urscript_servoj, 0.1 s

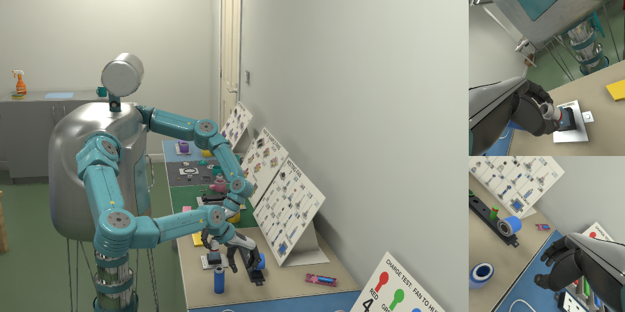R joints 47 66 -58 112 49 -52 34, 482 -301 133, 0 0 -100, 97 26 0, 28, tips 16 25 124, 24 68 125, 6 68 125. L joints 88 -6 -121 58 -37 62 78, 389 -68 83, 0 0 -100, 81 59 0, 33, tips 14 -23 124, 25 -70 125, 7 -72 126. Torso joints 362. Base. Camera 440 -1494 920, 1 94 -34, 100 0 2
servoj([0.8287, 1.1483, -1.0194, 1.9485, 0.8528, -0.9157, 0.5924]) # right
rq_move(181) # right
set_thumb([0.016, 0.025, 0.124]) # right
set_index([0.024, 0.068, 0.125]) # right
set_middle([0.006, 0.068, 0.125]) # right
servoj([1.5317, -0.1005, -2.1112, 1.0074, -0.6461, 1.0832, 1.3589]) # left
rq_move(168) # left
set_thumb([0.014, -0.023, 0.124]) # left
set_index([0.025, -0.070, 0.125]) # left
set_middle([0.007, -0.072, 0.126]) # left
set_torso([0.362])
set_base([0.000, 0.000, 0.0000])

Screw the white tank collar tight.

servoj([0.8285, 1.1494, -1.0192, 1.9485, 0.8534, -0.9148, 0.5920]) # right
rq_move(180) # right
set_index([0.024, 0.069, 0.125]) # right
servoj([1.5926, 0.0406, -2.1411, 1.2977, -0.6927, 0.6943, 1.7626]) # left
rq_move(143) # left
set_thumb([0.014, -0.018, 0.124]) # left
set_index([0.024, -0.075, 0.125]) # left
set_middle([0.007, -0.075, 0.126]) # left
